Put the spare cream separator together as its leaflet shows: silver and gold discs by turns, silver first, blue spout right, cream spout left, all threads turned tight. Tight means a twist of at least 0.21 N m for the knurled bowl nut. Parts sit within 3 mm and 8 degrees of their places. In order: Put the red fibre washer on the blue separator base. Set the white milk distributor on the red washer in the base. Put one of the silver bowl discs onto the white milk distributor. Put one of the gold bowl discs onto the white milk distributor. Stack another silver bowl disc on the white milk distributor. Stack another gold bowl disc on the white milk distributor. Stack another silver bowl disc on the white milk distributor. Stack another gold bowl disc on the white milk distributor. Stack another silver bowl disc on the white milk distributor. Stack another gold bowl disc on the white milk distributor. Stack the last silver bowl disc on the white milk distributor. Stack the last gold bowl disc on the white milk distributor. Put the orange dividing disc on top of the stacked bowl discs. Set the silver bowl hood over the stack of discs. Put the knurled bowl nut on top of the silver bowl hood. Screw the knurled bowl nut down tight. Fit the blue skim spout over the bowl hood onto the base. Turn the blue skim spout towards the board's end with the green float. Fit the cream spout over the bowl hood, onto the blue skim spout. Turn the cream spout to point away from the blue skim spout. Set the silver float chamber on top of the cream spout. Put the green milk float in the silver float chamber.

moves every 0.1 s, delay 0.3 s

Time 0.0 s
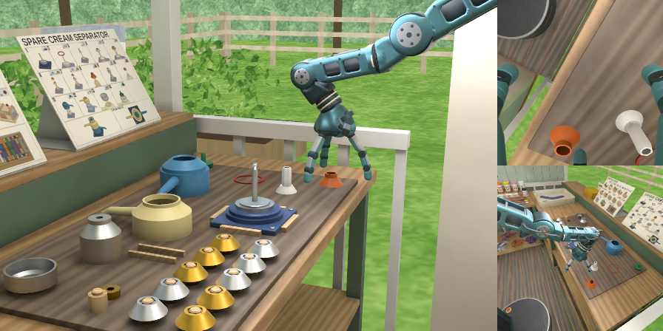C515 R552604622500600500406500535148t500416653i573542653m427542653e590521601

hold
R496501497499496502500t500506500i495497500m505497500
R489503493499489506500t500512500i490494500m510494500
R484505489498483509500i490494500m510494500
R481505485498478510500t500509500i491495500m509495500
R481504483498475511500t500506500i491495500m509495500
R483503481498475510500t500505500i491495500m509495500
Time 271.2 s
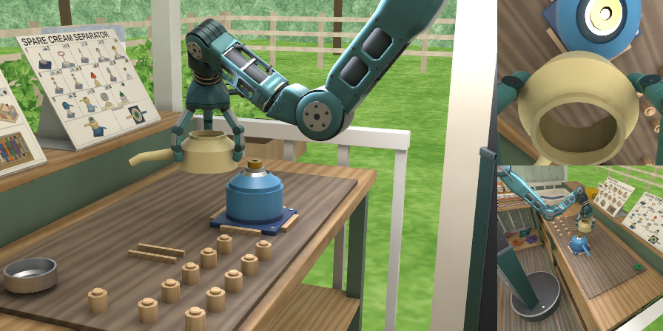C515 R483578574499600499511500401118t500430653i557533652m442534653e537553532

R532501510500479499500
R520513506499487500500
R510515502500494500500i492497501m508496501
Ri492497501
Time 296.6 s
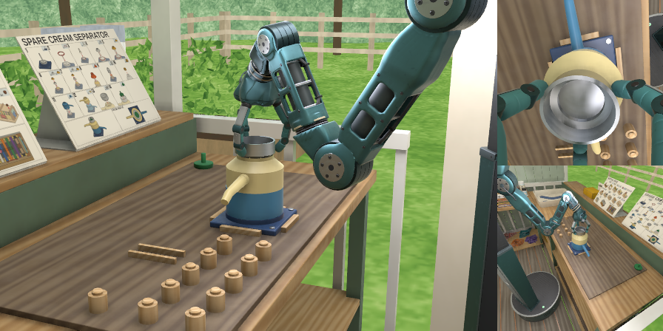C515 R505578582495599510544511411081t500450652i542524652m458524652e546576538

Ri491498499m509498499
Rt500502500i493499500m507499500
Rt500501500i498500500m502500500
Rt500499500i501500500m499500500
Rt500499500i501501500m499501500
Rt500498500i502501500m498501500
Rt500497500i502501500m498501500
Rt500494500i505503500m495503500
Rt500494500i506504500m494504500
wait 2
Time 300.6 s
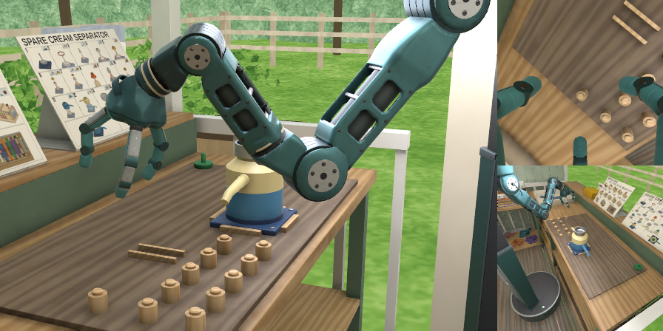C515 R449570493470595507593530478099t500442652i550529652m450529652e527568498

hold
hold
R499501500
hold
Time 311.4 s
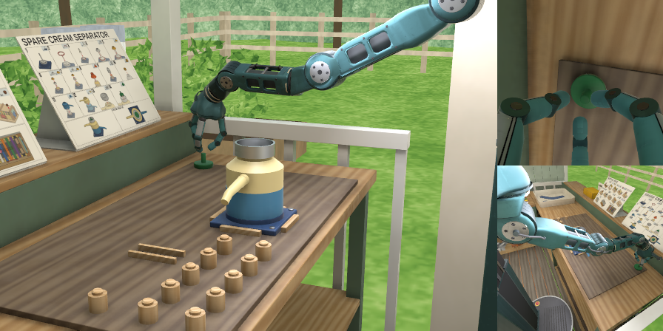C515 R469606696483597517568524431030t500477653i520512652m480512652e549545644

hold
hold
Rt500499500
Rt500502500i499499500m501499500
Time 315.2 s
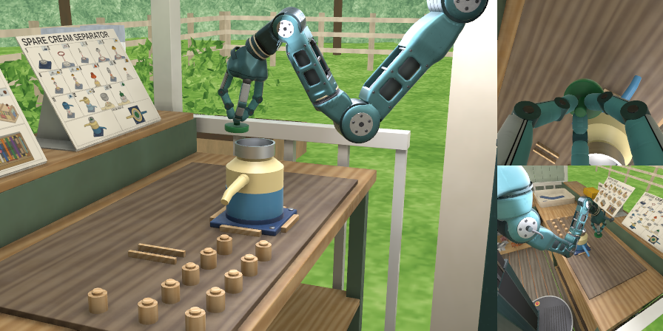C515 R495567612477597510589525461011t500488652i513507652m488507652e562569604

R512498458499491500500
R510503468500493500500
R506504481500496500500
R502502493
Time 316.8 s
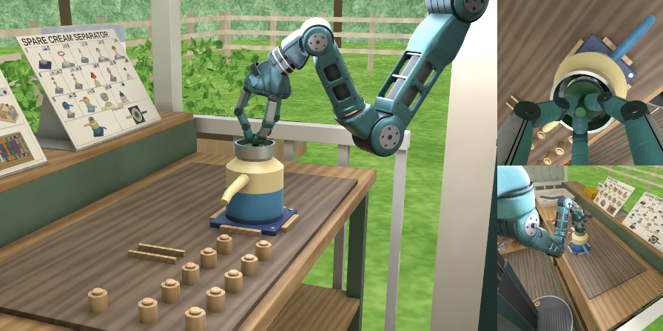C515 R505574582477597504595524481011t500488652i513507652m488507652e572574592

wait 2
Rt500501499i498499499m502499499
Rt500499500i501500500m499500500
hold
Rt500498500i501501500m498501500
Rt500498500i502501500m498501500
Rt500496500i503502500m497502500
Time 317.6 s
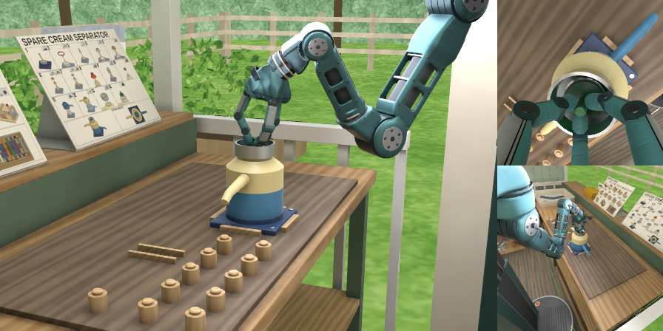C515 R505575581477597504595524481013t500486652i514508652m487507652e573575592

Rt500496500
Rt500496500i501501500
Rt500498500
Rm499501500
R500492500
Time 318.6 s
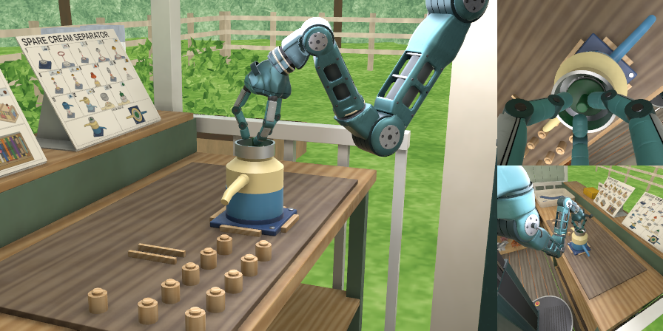C515 R505571581476597504595524481022t500481652i517510652m483510652e571573591

R487466506
R485479506
R489490505
hold
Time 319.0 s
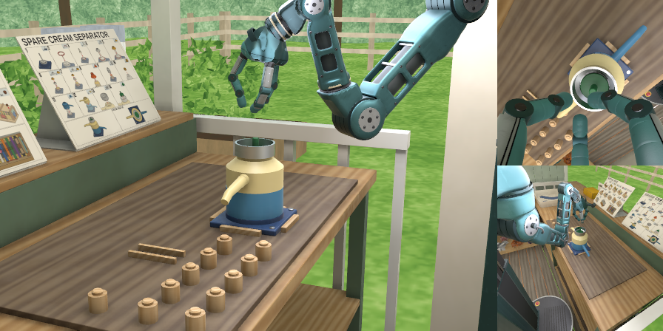C515 R503554583476597504595524481022t500481652i517510652m483510652e558562587

hold
hold
R500500499
hold
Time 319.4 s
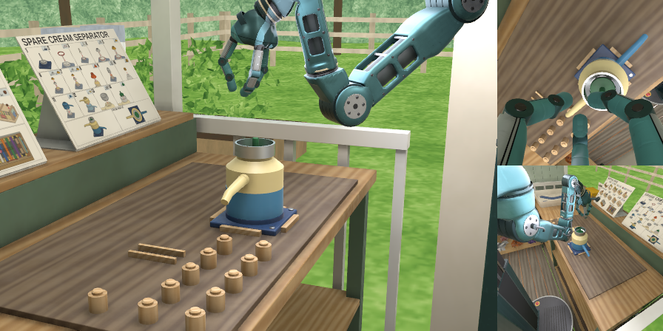C515 R498548584477597504595524481022t500481652i517510652m483510652e553557588

hold
hold
hold
hold
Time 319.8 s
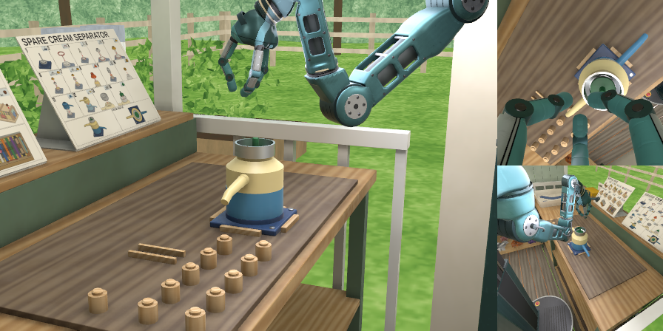C515 R498548584477597504595524481022t500481652i517510652m483510652e553557587

hold
hold
hold
hold
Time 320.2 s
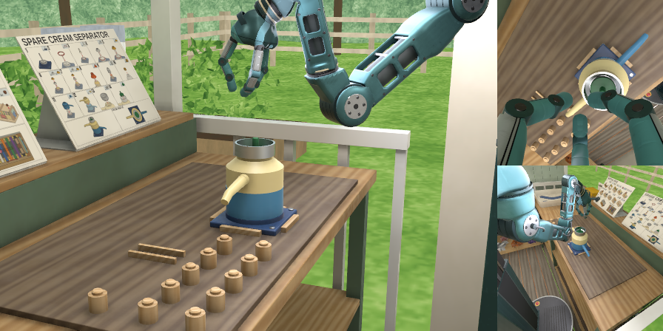C515 R498548584477597504595524481022t500481652i517510652m483510652e553557587

hold
hold
hold
hold
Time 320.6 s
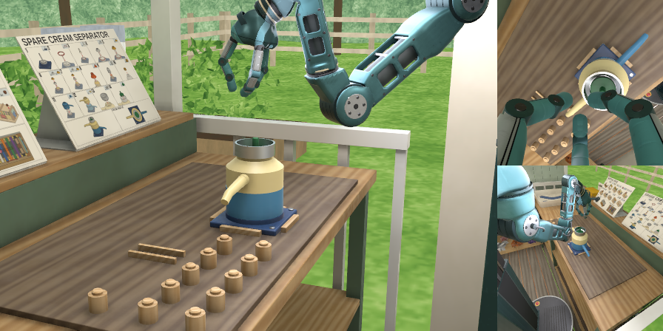C515 R498548584477597504595524481022t500481652i517510652m483510652e553557587

done
